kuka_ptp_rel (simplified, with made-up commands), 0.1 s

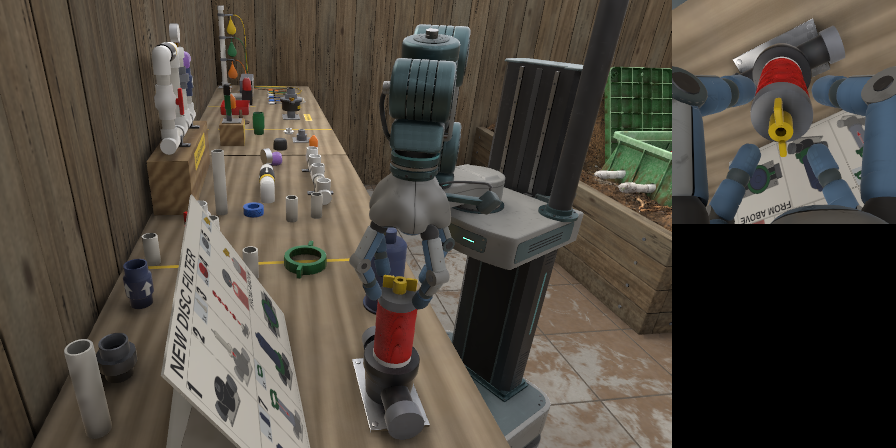R joints 2 -42 33 68 -1 80 48, 582 286 210, 0 0 -100, 99 -13 0, 68, tips 0 -43 158, 43 0 157, 0 43 157, -44 0 157. Torso joints 573. Base. Camera 990 676 558, -54 -73 -43, -81 58 4

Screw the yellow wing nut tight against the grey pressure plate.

PTP_REL {A1 0.42, A2 -1.33, A3 -1.43, A4 2.09, A5 0.03, A6 -0.64, A7 0.88}
GRIP(68.5)
